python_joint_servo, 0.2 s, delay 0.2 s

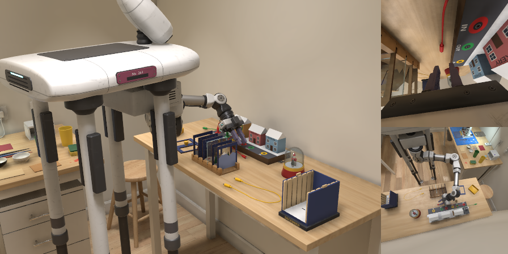R joints -71 91 99 96 47 67 -102, 722 53 78, -2 -69 -73, 100 -2 -1, 23. Torso joints 616. Base. Camera -664 -1158 787, 63 71 -33, 74 -67 -3
arm.servo_j([-1.234, 1.588, 1.728, 1.684, 0.821, 1.173, -1.783])
arm.gripper.move(0.023)
torso.move(0.616)
base.move(0.000, 0.000, 0.000)

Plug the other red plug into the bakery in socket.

arm.servo_j([-1.224, 1.565, 1.755, 1.680, 0.843, 1.148, -1.772])
